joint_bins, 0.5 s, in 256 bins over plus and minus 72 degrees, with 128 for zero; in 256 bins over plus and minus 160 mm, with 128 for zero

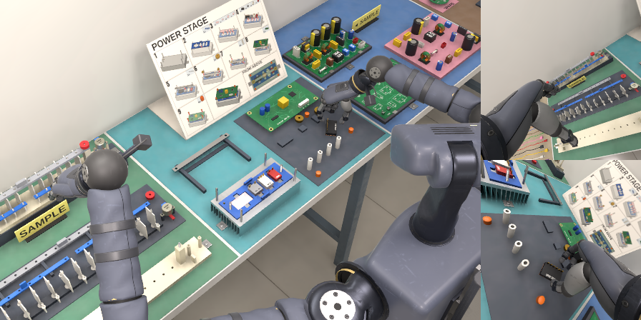R joints 53 62 -52 83 90 -59 -30, 587 -370 41, 0 -1 -100, 77 64 0, 25, tips 15 19 124, 15 75 125, 7 44 74, -10 40 66, -21 39 59. L joints 98 67 -59 94 74 -97 30, 540 420 353, 0 0 -100, -99 -17 0, 96, tips 15 12 123, 21 -106 124, 4 -106 125, -13 -107 122, -28 -104 102. Torso joints 629. Base. Camera -208 688 1333, 49 -44 -75, -65 -76 1

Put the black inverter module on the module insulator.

126 127 128 127 129 129 125 67 128 128 128 128 128 128 128 128 128 128 128 128 128 128 128 128 128 128 128 128 128 128 255 128 128 128 128 128 128 128 128 128 128 128 128 128 128 128 128 128 128 128
